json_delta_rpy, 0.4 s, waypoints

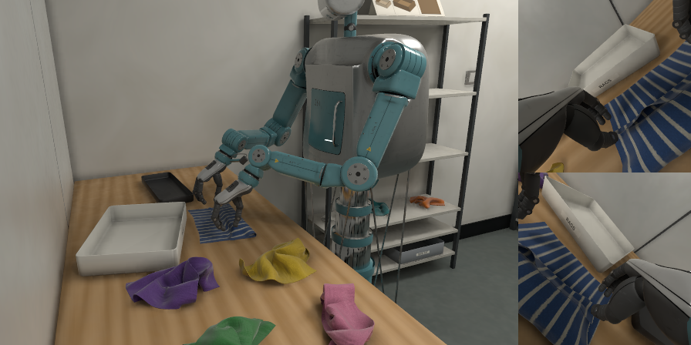R 471 -179 50, 0 0 -100, 100 0 0, 27, tips 15 26 124, 21 68 125, 4 68 125. L 474 42 46, 0 0 -100, -100 0 0, 25, tips 15 -27 124, 21 -67 126, 4 -67 125. Base. Camera 800 1097 532, -36 -89 -29, -92 38 -2

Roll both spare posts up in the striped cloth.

{"right": {"position": {"x": -4.8, "y": 7.1, "z": 23.1}, "rotation": {"roll": 0.2, "pitch": -2.4, "yaw": 0.0}, "grip": 0.38, "thumb": {"thumb_x": -0.1, "thumb_y": -5.4, "thumb_z": 0.0}, "index": {"index_x": 0.0, "index_y": 4.6, "index_z": 0.0}, "middle": {"middle_x": 0.0, "middle_y": 3.9, "middle_z": 0.0}}, "left": {"position": {"x": -8.0, "y": 24.8, "z": 36.4}, "rotation": {"roll": 0.0, "pitch": -0.1, "yaw": -9.5}, "grip": 0.27, "thumb": {"thumb_x": 0.1, "thumb_y": 0.3, "thumb_z": 0.0}, "index": {"index_x": 0.0, "index_y": -0.9, "index_z": 0.0}, "middle": {"middle_x": 0.0, "middle_y": 0.1, "middle_z": 0.0}}, "base": {"forward": -0.1, "left": 0.1, "turn_left": 0.0}}
